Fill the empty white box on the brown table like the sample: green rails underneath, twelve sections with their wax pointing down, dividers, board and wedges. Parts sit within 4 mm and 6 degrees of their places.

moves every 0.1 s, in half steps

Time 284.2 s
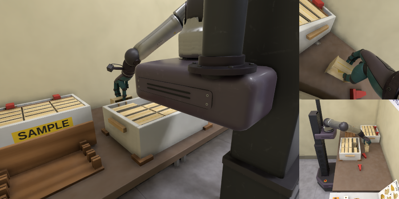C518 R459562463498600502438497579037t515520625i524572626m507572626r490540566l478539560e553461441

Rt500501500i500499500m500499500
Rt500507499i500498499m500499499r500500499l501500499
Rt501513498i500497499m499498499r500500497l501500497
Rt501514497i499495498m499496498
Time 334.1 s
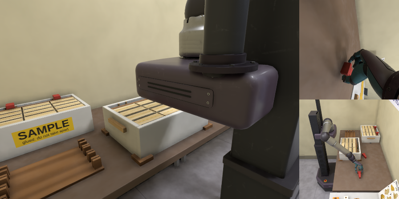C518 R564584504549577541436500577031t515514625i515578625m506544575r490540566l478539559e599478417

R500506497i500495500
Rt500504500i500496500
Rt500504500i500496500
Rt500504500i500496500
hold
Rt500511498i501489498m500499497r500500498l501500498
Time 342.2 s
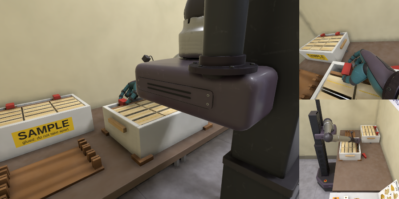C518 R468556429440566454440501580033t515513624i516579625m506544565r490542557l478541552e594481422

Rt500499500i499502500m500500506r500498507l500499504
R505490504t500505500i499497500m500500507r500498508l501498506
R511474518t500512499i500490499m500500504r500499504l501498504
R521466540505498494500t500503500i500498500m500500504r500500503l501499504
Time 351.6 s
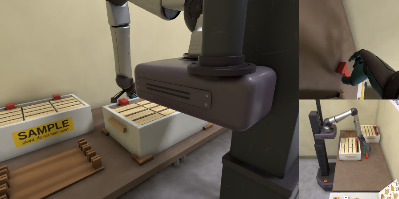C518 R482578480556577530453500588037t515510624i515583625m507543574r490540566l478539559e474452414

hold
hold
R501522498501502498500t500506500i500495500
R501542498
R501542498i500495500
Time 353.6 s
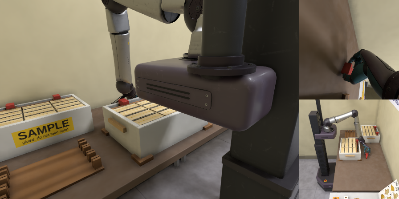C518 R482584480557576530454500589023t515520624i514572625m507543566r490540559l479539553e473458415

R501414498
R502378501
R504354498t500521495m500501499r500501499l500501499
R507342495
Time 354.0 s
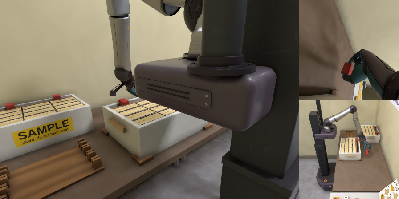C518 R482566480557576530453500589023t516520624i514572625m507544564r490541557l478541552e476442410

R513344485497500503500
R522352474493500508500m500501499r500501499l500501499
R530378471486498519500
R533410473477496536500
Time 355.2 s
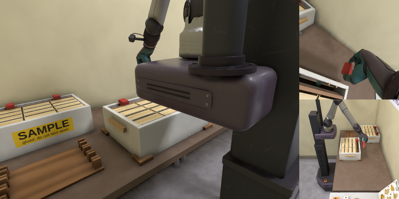C518 R491532469506600499446504584024t514520624i514572625m507545563r490542556l478542551e532407404

R528498479469494548500e645534530
R531498479467494553500
R532500478463492558500
R535502472463492558500
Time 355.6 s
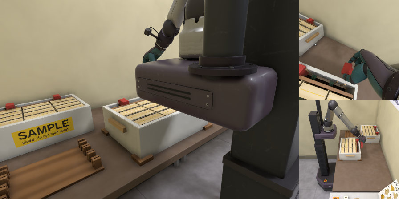C518 R495532464478595480441503581024t514520624i514572625m507545563r490542556l478542551e556414409

R537504469464492557500
R536512465476496540500
R533518462486498522500
R520516470
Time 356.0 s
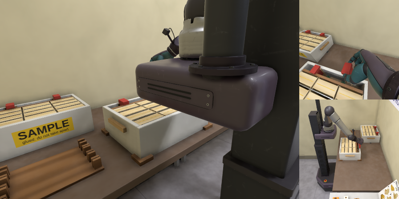C518 R500534458455582465438500579024t514520624i514572625m507545563r490542556l478542551e570422411

hold
R504502493
hold
hold
hold
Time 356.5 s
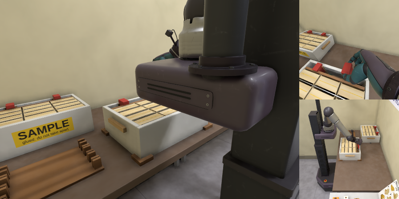C518 R501535456455582464438500579024t514520624i514572625m507545563r490542556l478542551e572423411

R500508500501500498500
R500516500503500497500
R500520500
R498516499
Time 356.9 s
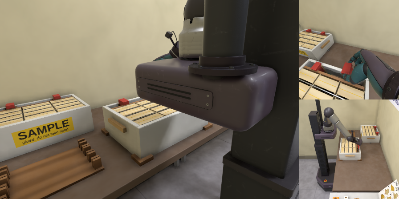C518 R502537457456583465438500579024t514520624i514572625m507545563r490542556l478542551e572425412

R495508496
R492504493
R494500492
R495500493
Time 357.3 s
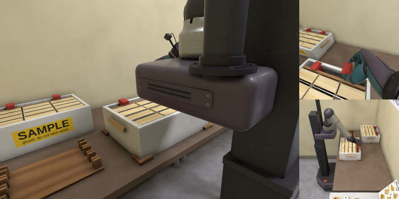C518 R501538456456583465438500579024t514520624i514572625m507545563r490542556l478542551e573426413

R500502497497500503500
R506504502495500506500
R513510506490500512500
R519516509487500518500
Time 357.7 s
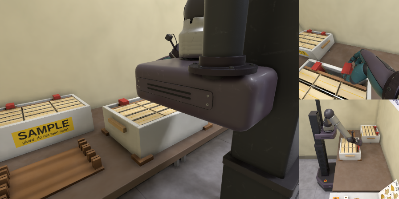C518 R501539456453580463438500579024t514520624i514572625m507545563r490542556l478542551e574428414

R522524511483500523500
R522530511483500523500
R522536508485500521500
R517540504487500515500
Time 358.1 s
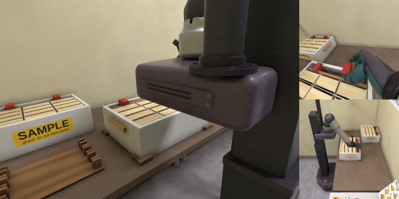C518 R504544458443570456438500579024t514520624i514572625m507545563r490542556l478542551e579437419

R513542500491500511500
R507542498496500505500
R503540497
R500536497
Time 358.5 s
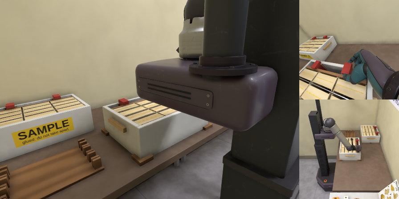C518 R506551458440565453438500579024t514520624i514572625m507545563r490542556l478542551e581446422

R500528497
R500522497
R500514497
hold
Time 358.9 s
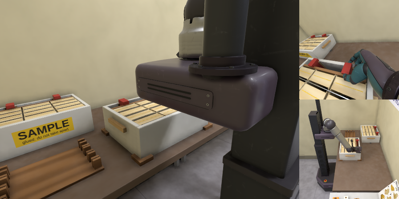C518 R506555458440565453438500579024t514520624i514572625m507545563r490542556l478542551e582450424

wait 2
Rt501510498i502489498
Rt499500500i500499500
Rt500498500i500502500
Rt500496500i499504500
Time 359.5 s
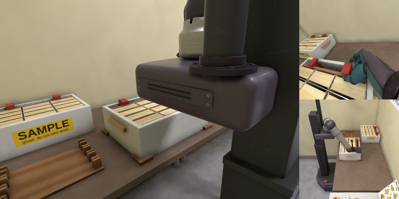C518 R506555458440565453438500579027t514517624i515574626m507545563r490542556l478542551e582450424

R500498497t500494500i500508500m500499503r500499502l500499501
Rm500499507r500497503l501497503
Rt501498500i501504500m500498507r500498506l500499504
Rm500499507l501498504
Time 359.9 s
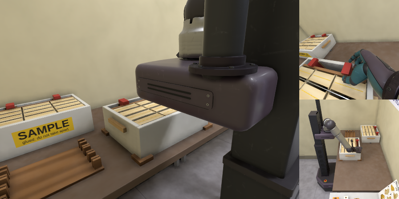C518 R506555458441565453438500579035t514512624i515581626m507544569r490540559l478540553e582450424

Ri500499500m500500505r500500503l501499505
Rr500500502
Rr500500502l500501503
R498498496r500500502l500500502
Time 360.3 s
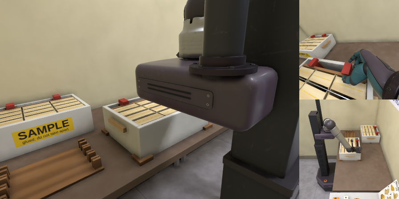C518 R506555458441565453438500579034t515513624i515580626m507543574r490540564l479539558e582450424

Rr500500502l500500502
Rr500500502l500500502
hold
Rm500500501
hold
R498484499t500488500i500512500
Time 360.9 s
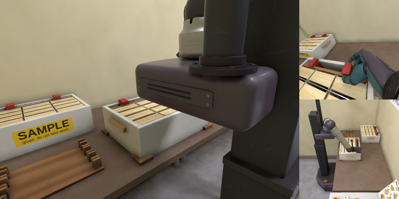C518 R506555458441565453438500579034t515513624i515580626m507543574r490540566l479539560e582450424

R497458500t500486500i500514500
R489424501l500500499e474434481
R476394503e465412470
R455378509t500499500
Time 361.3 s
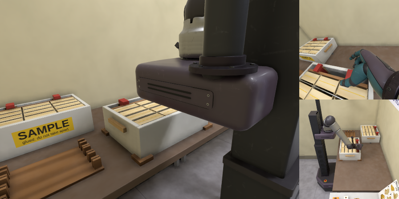C518 R503542459441565453438500579054t515499624i515594626m507543574r490540566l479539560e579440421

R429378515
R402394521
R380416529
R365442534
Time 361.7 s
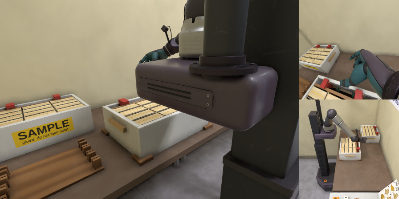C518 R487525464441565453438500578054t515499624i515594626m507543574r490540566l479539560e568428418

R357464535
R353482526
R351492511
R354496482
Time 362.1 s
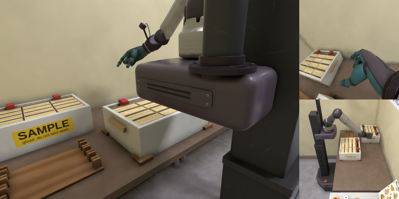C518 R461522468441565453438500578054t515499624i515594626m507543574r490540566l479539560e556429425

R367498446
R387498411
R409498382
R432500367
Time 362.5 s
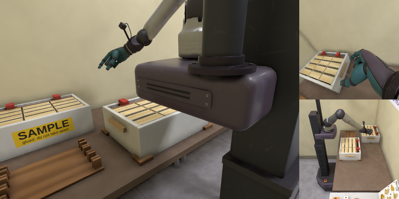C518 R441522453441565453438500578054t515499624i515594626m507543574r490540566l479539560e550432428

R452502363
R467502361
R477498356e590686549
R484492357e560682538
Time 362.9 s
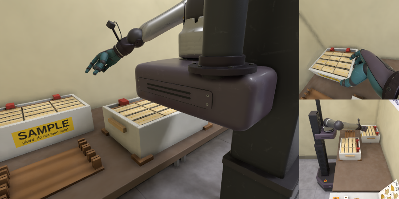C518 R435522429441565452438501578054t515499624i515594626m507543574r490540566l479539560e565454435

R487490362e519648527
R491494373e495622522
R494496397e480584517
R499498425e480554511
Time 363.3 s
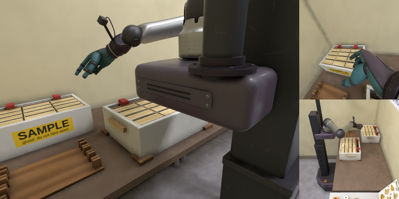C518 R433521409440565453438500579054t515499624i515594626m507543574r490540566l479539560e566477439

R500498457
hold
R501498493
hold
hold
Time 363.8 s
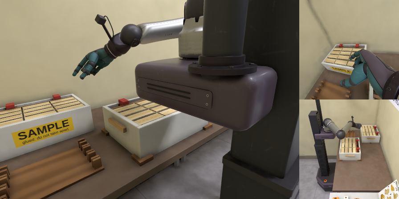C518 R433521405440565453438500579054t515499624i515594626m507543574r490540566l479539560e564480440

hold
R501500498
hold
R501502498
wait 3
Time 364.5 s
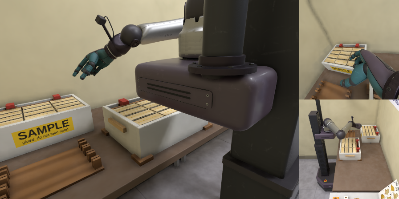C518 R433522405441565453438500579054t515499624i515594626m507543574r490540566l479539560e564480440

hold
hold
hold
hold
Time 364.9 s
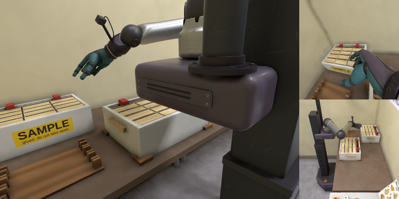C518 R433522405441565453438500579054t515499624i515594626m507543574r490540566l479539560e564480440

hold
hold
hold
hold
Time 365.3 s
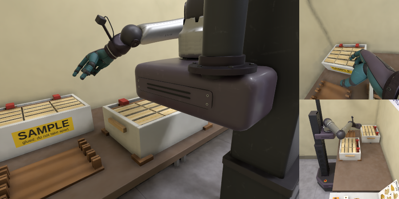C518 R433522405441565453438500579054t515499624i515594626m507543574r490540566l479539560e564480440

done
